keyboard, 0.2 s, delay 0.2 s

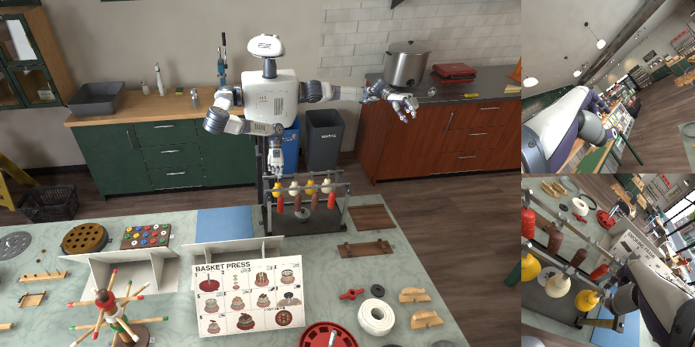R 64 990 1236, -3 100 -1, 6 -1 -100, 4, tips 15 33 124, 16 60 125, 7 45 63, -10 43 56, -22 42 51. L 607 654 1184, 32 64 -70, -27 77 58, 17, tips 15 -24 124, 15 -69 126, 7 -43 74, -10 -40 66, -22 -39 60. Base. Camera 1274, -2 62 78, 100 3 0

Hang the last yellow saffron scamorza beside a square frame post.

R> z31 thumb 0 -21 0 index -1 21 0 middle 0 -2 3 ring 0 -2 4 little 0 -2 2 L> x1
